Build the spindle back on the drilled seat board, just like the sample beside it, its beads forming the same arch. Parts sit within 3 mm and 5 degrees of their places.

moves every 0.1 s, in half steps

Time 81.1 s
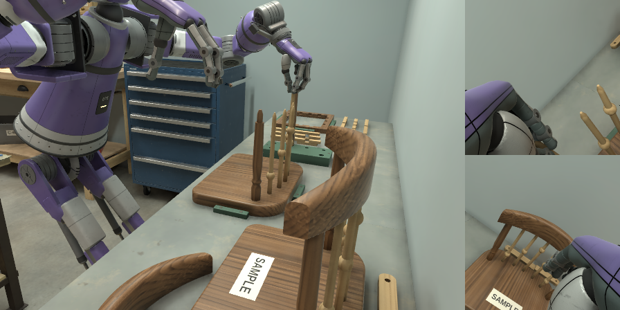C520 R486520393500600500593500464096t515488623i521606624m504606625r487607622e400509385 L550542504500600500419500559000t515462625i524448626m506446626r490459560e504523583

L496506472
L498510482e504498489
L499514488
hold
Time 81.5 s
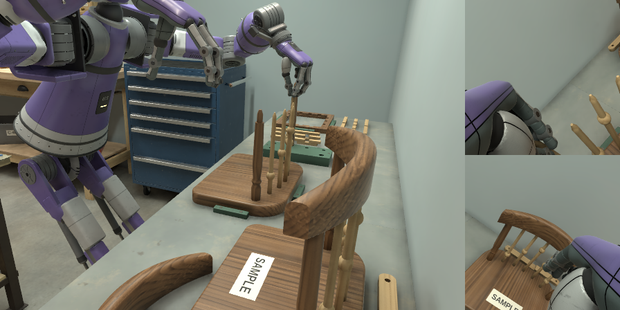C520 R486520393500600500593500464096t515488623i521606624m504606625r487607622e399509385 L549544499500600500419500559000t515461625i525448625m506445626r490459560e505523579

Lm500505497
hold
hold
Lm500503499r500501500
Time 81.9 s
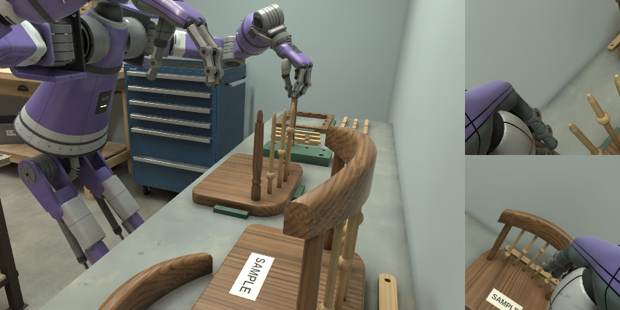C520 R486520393500600500593500464096t515488623i521606624m504606625r487607622e399509385 L549545499500600500419500559000t516461625i525448625m507445626r490459560e505524579

hold
hold
Lm499504498r500501499
hold
